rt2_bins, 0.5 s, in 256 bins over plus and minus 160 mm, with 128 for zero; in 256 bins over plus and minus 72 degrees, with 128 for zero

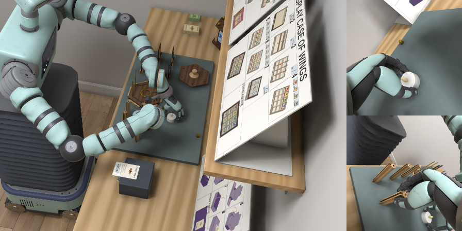R 506 -200 919, -1 0 -100, -47 88 0, 13, tips 13 26 105, 20 50 106, 5 53 105. L 634 -65 857, -7 2 -100, -97 24 7, 33, tips 13 -15 105, 20 -61 105, 5 -61 106. Base. Camera 636 -1214 2199, 0 65 -76, 99 10 9

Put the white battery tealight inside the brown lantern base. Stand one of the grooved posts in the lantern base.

0 128 128 128 128 128 128 255 128 130 128 128 126 127 128 127 128 128 128 127 128 128 128 157 128 128 128 128 128 128 128 128 128 128 128 128
